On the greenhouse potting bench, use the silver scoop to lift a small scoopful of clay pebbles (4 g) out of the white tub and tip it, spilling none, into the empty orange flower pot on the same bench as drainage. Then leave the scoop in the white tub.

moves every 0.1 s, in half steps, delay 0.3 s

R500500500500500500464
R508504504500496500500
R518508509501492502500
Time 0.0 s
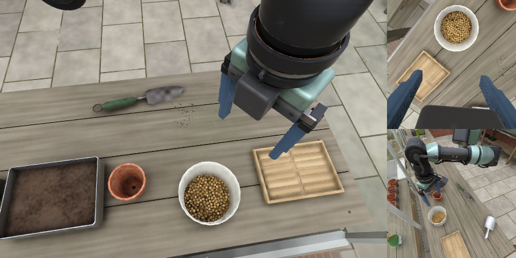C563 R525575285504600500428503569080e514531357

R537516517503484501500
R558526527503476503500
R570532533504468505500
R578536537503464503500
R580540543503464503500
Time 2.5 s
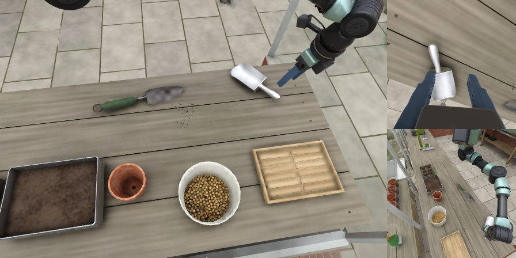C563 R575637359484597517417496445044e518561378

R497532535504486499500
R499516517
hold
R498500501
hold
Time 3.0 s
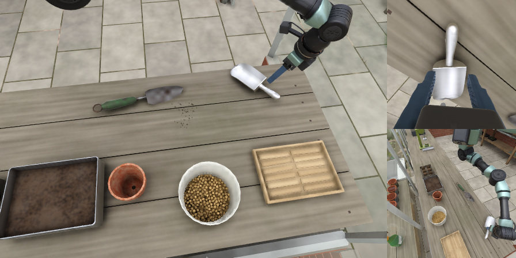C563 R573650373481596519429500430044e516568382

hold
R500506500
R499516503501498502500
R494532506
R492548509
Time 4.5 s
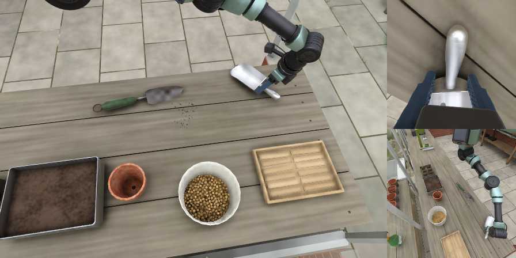C563 R570671377480596519430500429044e515581379

hold
R502500499500500500460
R502504499497500499460
R500508500497500499460
R500504500500500500471
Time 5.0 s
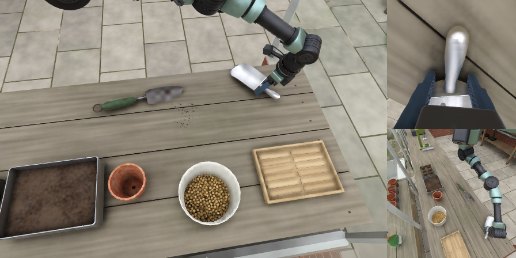C563 R570673377480596519430500429044e514582379

R500500500
R500490500
R499476496500502500500
R492460484498508501500
R485450467498514501500
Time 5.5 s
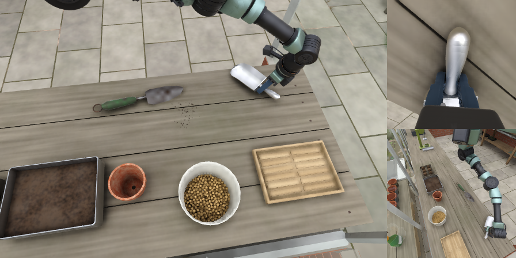C563 R570673377481596519430500429017e514582378

R478450446496520501500e494468532
R470456430496526501500
R467460420496530501500
R465462417495532504500
R465462417495532504500
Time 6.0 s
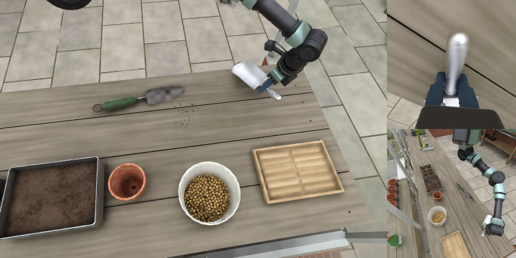C563 R566662368483597519421499438017e513575386

R464462417494532502500
R464462417494532502500
R465462417494532502500
R462464418494534502500
R458464419493534504500
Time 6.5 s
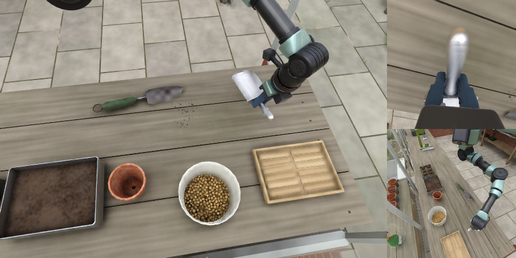C563 R556651345488597519406495466017e515567386

R452466421491536505500
R449468424489538506500
R447468425487538506500
R445470426487538506500
R445470424487538506500e507502470
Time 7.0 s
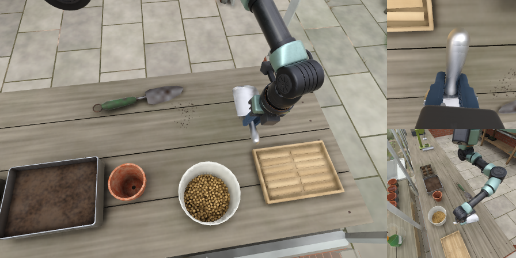C563 R544642322491598516400491500017e517562379

R443470424487538506500
R441470427488538508500
R440472428488540508500
R434474431487540511500
R431478435488540515500
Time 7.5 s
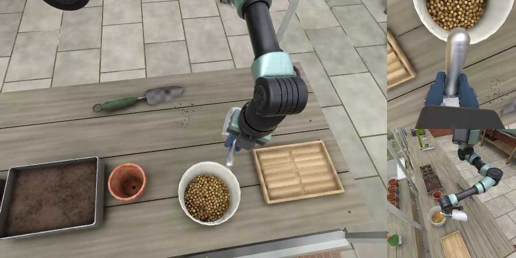C563 R529633301490599507408488537017e519561371

R431480439489540517500
R431480439489540517500
R429482440489540517500
R429482440489540517500
R435482444491538516500
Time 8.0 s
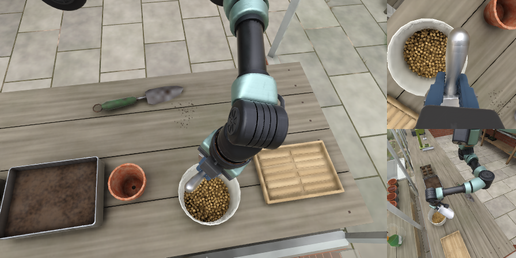C563 R510626283479598502431484571017e520562358

R441482450492532513500e490518444
R456488464492524509500e491516461
R473494477496516506500e494504475
R489496491
R497498499
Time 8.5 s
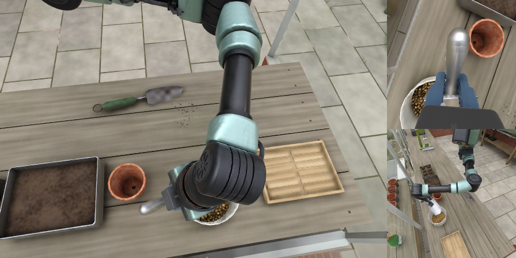C563 R492622267466594503463484591017e519565342

R500498500498500501500
hold
hold
R507502502497498505500
R512502504494496513500
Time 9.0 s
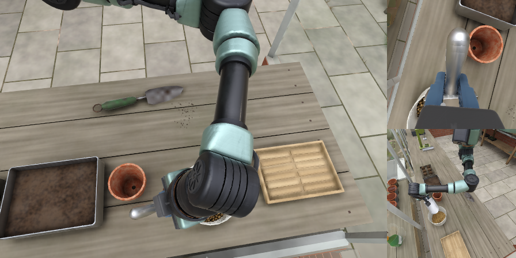C563 R489621265464593503468485593017e518566338

R519502506490496520500
R525502506486494528500
R528504507485494530500
R526502508483494531500
R526502508483494531500
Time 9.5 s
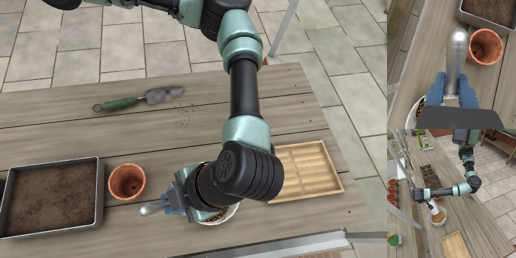C563 R493622266453588496467486593017e518569343

R529506509485494530500
R529512511484492529500
R527516512482492529500
R529520516481494530500
R529524516480494528500
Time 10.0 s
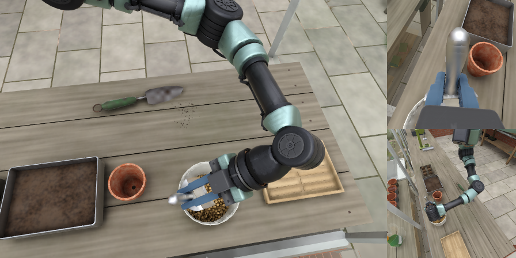C563 R500623269430568480465491593017e517581351

R523526513485494524500
R518526509489496518500
R510526503494498508500
R504528501
R503528501500500500500
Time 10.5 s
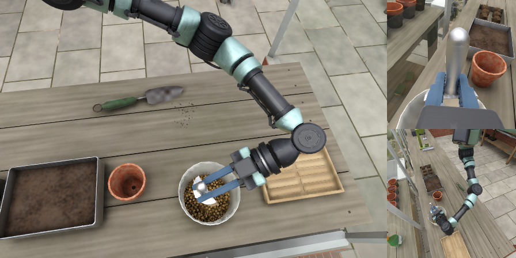C563 R508629273417543466460496592017e514592353

R503524503
R510514509
R517506513
R519500513
R516496509
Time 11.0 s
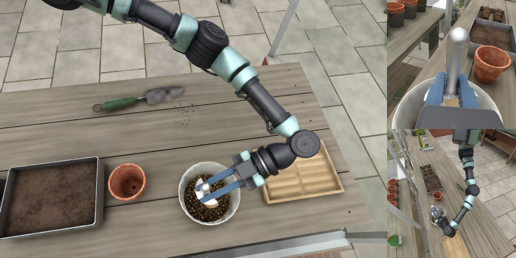C563 R509636273416540464460497592017e512595349

R511486507503500497500
R506478504503500495500
R500476500504500492500
R493478498506502492500
R485488494509506484500
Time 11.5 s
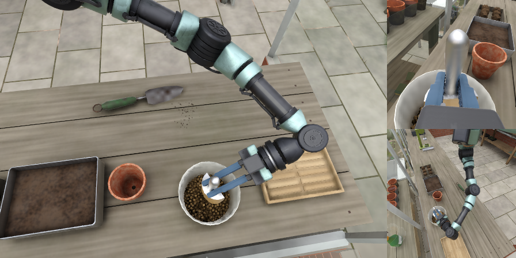C563 R513634276416542465460497592017e513593349

R480496490513508477500
R475502489516510473500
R473504490518510471500
R473504490518508471500
R475502489518508471500
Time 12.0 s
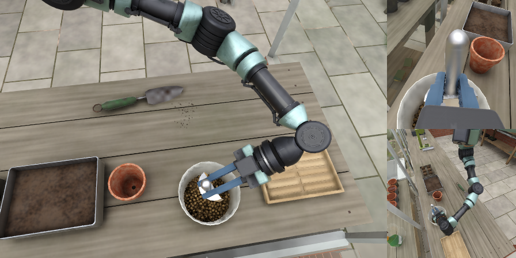C563 R510631275423558473464494593017e515589353

R475502489518510471500
R475504489518510471500
R478504491515508470500
R479506494514508468500
R480506498514508468500e500474475
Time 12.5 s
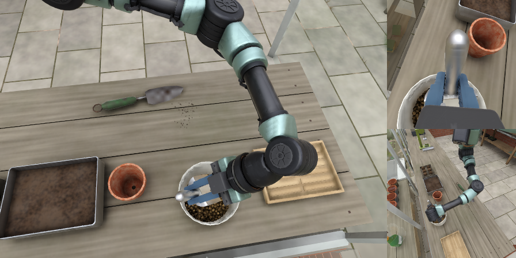C563 R502632272441581492470488595017e518580350

R482508498512508468500
R482508498512506468500
R483508499512506468500
R483506499512506468500
R483506499514506468500
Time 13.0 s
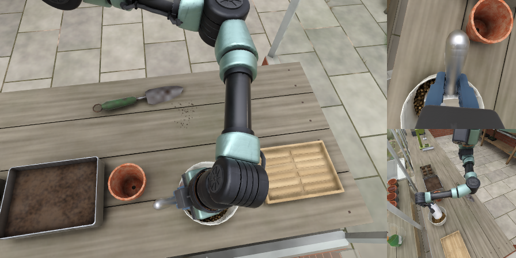C563 R497634270469595507472484595017e518572342

R483506499514508468500
R485506499512508466500
R490506501512506466500
R497508505510506467500
R503510508509508465500
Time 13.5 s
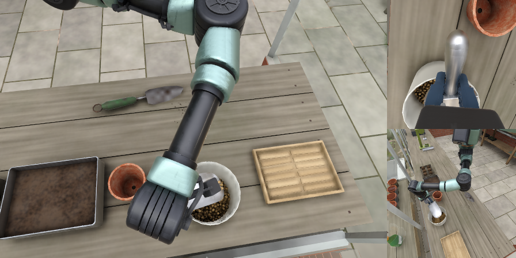C563 R492636270500598521473480594017e515564330

R503510509509508465500
R503510508509508465500
R503510508508508468500e468490456
R503510508508508468500e460482450
R503508508508506468500
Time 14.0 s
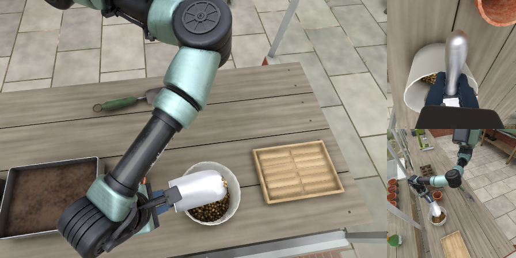C563 R492639272534590528473481594017e508560317

R502506506508504474500
R499504504504504482500
hold
R501500502501500497500
hold
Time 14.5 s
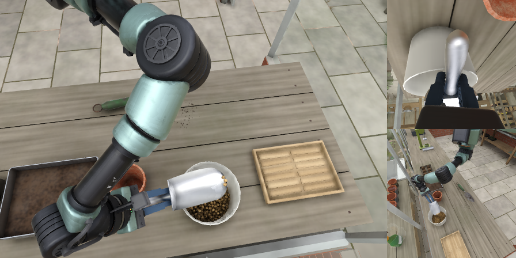C563 R492641274559574532473481594017e499559305

hold
hold
hold
hold
hold
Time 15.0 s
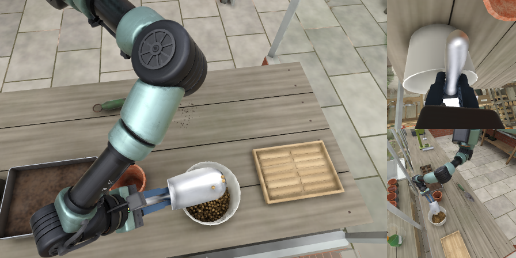C563 R492641274561572532473481594017e497559303

hold
hold
hold
hold
hold
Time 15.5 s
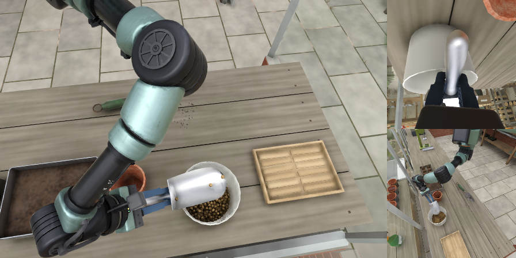C563 R492641274561572532473481594017e497559303

hold
hold
hold
hold
hold
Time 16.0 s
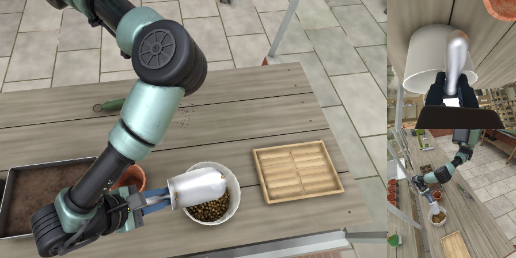C563 R492641274561572532473481594017e497559303

hold
R497496499498500507500
R495494497496502514500
R493492498496500525500
R489488499494500532500
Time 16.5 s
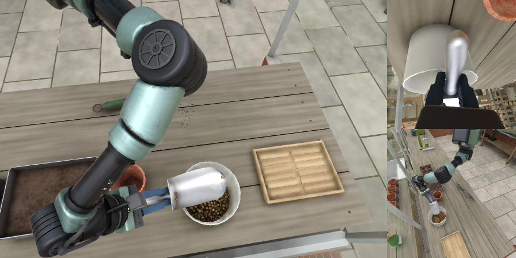C563 R492641274561573532473481594017e497559303

R489486498493500534500
R487486498493500536500
R486484496493500536500
R486484496493502534500
R489484498493502534500
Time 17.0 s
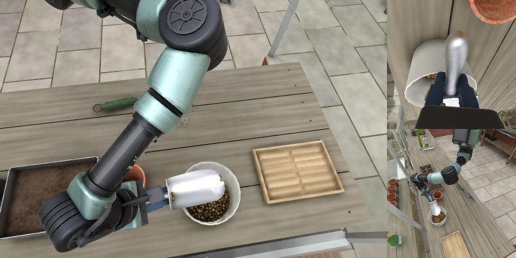C563 R490638273539588527479480596017e505556312

R490484497493500534500
R499484496493496534500
R508486497493492534500
R514486497490490533500
R518484496488490534500
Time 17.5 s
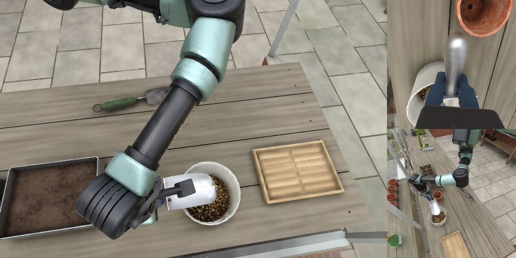C563 R487634272507598520486481597017e513557326

R520484497490490533500
R520484497489490531500
R520484497489490531500
R520482497490490533500
R520482497490490533500
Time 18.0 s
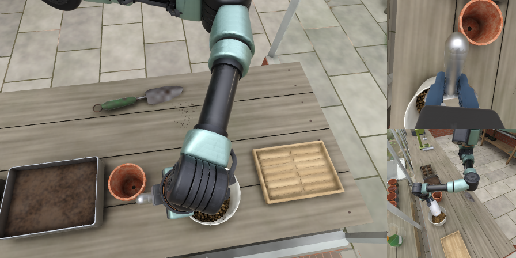C563 R491630271473596509482486597017e518563339

R520482495489490531500
R520482495489490531500
R523484499490488533500
R523494501488488532500
R525506504484486529500
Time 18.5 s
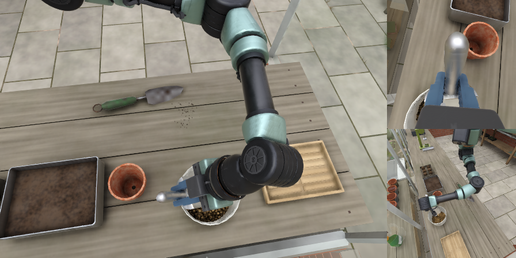C563 R497625270444583495477490597017e519571347

R527514506484484529500
R528518507484486527500
R528522507485486524500
R525524506489486523500
R519524506492490515500
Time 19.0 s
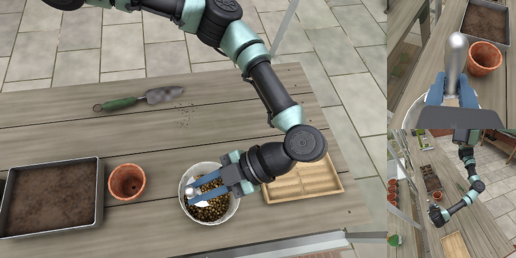C563 R504625271424561477466494594017e517582352

R510526505496496508500
R505528503
R505528503500500500500
R508522506
R509514508
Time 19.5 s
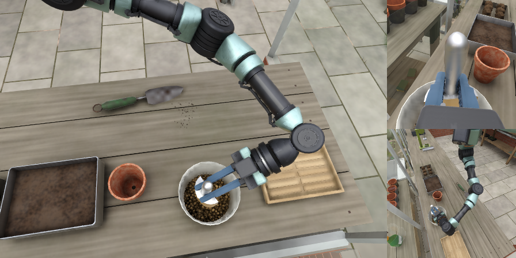C563 R509632273419546465459496591017e515590353

R506508506500500500500
hold
hold
hold
hold
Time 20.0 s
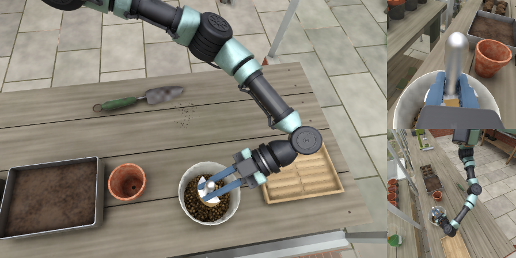C563 R511637274418546465459497591017e514592352

R508500506
R514496510501500497500
R511486507503500497500
R505478503505502496500
R500474500504502492500
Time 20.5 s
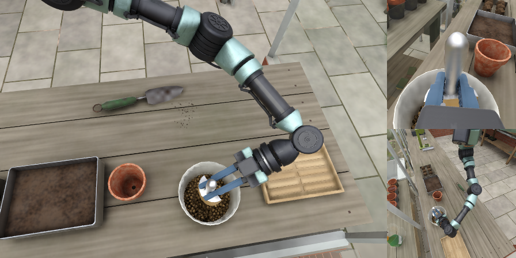C563 R512636275418546465459497591017e514592352

R495478497505502490500
R485488494509506484500
R478498491513508477500
R475502489516508471500
R476502491518508471500
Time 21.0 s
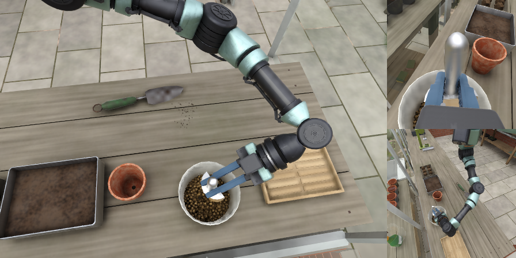C563 R512631275422554469460495592017e516587354

R476504491518510471500
R477504489518510471500
R477502489518510471500e503470472
R478502491518510471500
R478504493515508470500
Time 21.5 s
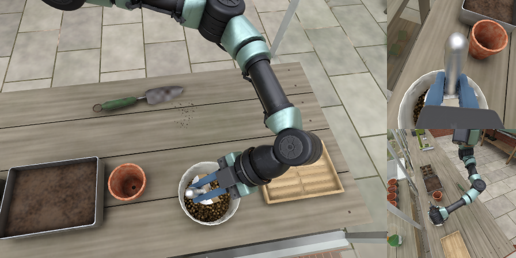C563 R505632273438577486467490594017e518579353

R479506494513508470500
R480506498513508470500
R481506500514506468500
R482508498514506466500
R482506498512506466500
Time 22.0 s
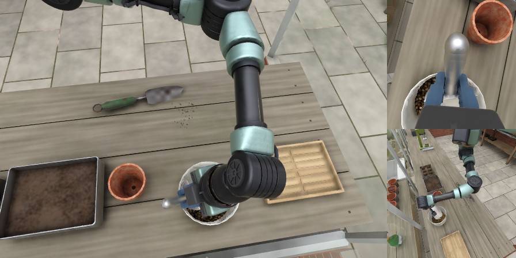C563 R499633270463593504471485595017e519570344

R483506499512508468500
R483506499514508468500
R482506498514506468500
R485506499512506468500
R491508503512506466500
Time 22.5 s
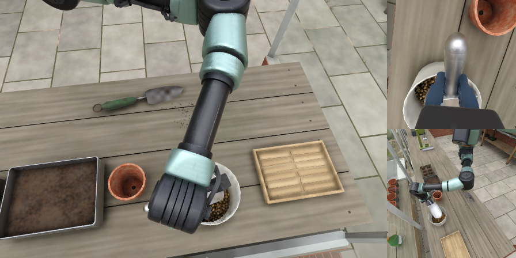C563 R494636270495598517472482594017e516560333

R496508506510508467500
R501510508510508467500
R503510509509508465500
R503510508507508466500
R503510508507508466500
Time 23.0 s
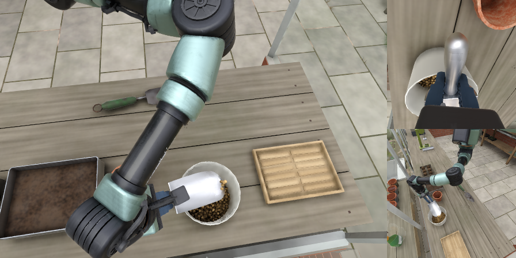C563 R491638271527592527472480594017e509556318

R503508508509506465500
R502508506508506468500
R501506504506506475500
R501502504504504482500
hold
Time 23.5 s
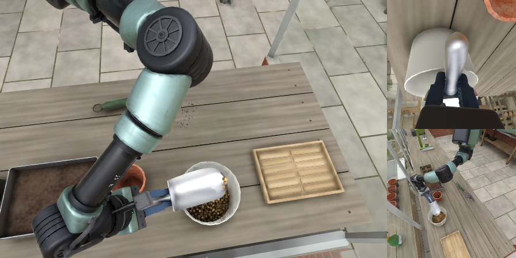C563 R492641273557576532472482594017e499557305

hold
hold
hold
hold
hold
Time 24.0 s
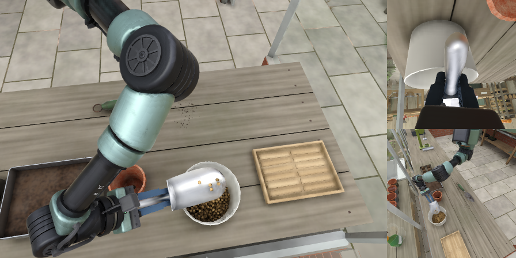C563 R493641274566568532473482595017e494559300

hold
hold
hold
hold
hold
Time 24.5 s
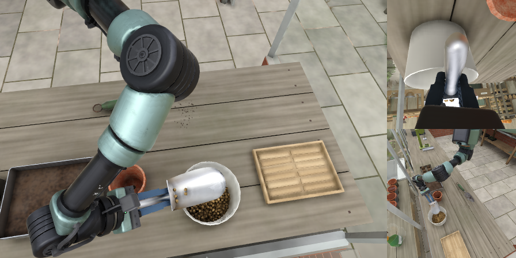C563 R492641274566568532473482595017e494559301

hold
hold
R498498501499502504500
R496496499498502513500
R493492498496500525500
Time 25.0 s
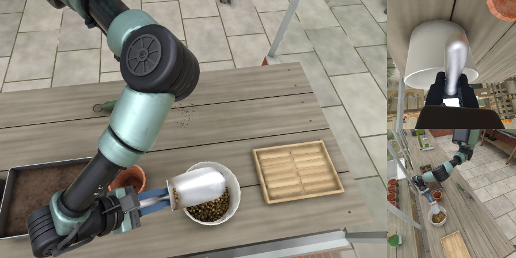C563 R492641274566568532473482595017e494559301

R489488498494500532500
R489486498493500534500
R489486498493502536500
R489486498493502536500
R487486498493500534500
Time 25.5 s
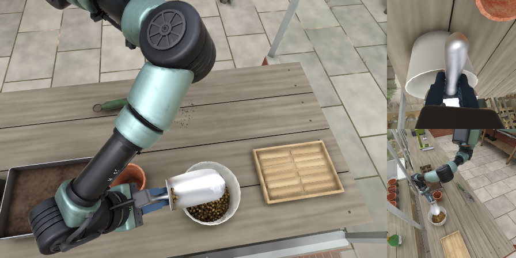C563 R490639273551581528477481596017e500555306

R487486498493500534500
R489484498493500536500
R497484499493498534500
R506486498492496532500
R514486497490492533500
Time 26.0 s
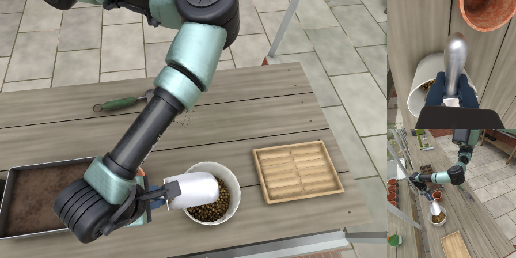C563 R487635273520596522485481597017e510553320

R518484498490490533500
R520484497490490533500
R520484495490490533500
R518484496490488533500
R520484497489488531500
